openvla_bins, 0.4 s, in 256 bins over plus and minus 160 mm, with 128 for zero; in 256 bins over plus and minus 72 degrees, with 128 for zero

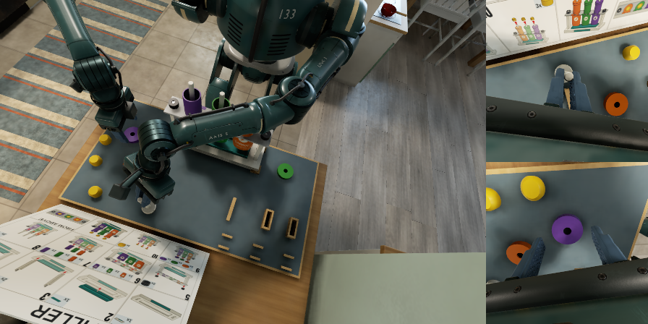R -338 -101 647, -15 39 91, 11 -91 41, 70. L -245 91 541, -42 63 65, -73 -67 17, 10. Base. Camera 1416, 14 -39 -91

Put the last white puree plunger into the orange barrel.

128 128 128 128 128 128 161 136 119 119 128 128 128 0 128 128 128
